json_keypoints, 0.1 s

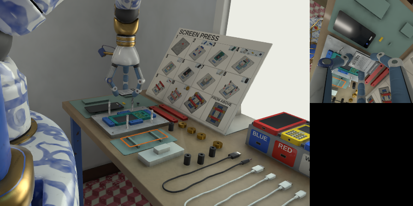R 392 -329 78, 1 -1 -100, 25 -97 2, 50, tips 0 -32 146, 29 16 146, -29 17 146. Base. Camera -441 -117 359, 88 -33 -35, -33 -94 6
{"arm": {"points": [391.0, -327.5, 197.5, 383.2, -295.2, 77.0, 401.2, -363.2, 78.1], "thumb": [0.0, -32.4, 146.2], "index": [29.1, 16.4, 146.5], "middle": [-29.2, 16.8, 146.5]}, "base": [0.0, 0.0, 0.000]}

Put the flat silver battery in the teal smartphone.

{"arm": {"points": [338.3, -312.2, 194.4, 331.6, -285.7, 74.3, 345.8, -339.7, 74.6], "thumb": [0.0, -29.2, 145.3], "index": [22.7, 13.9, 144.8], "middle": [-23.4, 14.0, 145.2]}}
